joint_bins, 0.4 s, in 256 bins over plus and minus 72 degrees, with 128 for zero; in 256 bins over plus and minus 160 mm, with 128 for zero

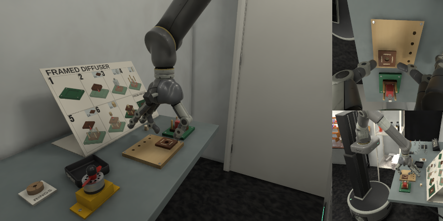R joints 48 41 40 110 -52 50 -11, 553 -143 56, 0 0 -100, 98 21 0, 53, tips 0 -41 170, 30 122 159, 0 35 167, -30 120 161. Torso joints 764. Camera 179 242 306, 66 -68 -31, -73 -69 -2

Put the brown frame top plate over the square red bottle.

128 129 128 128 128 128 126 97 128 127 126 128 129 128 128 130 128 128 127 128 128
